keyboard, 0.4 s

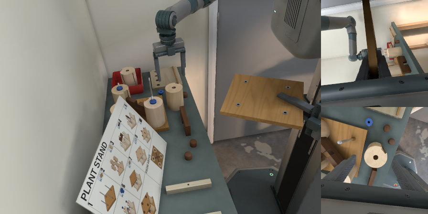R -18 588 950, -1 100 1, 97 0 24, 104. L 364 555 669, -53 0 85, 0 100 0, 15. Base. Camera 768, -7 63 77, 99 12 0

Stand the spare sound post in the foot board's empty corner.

R> d1 f22 s1 L> x15
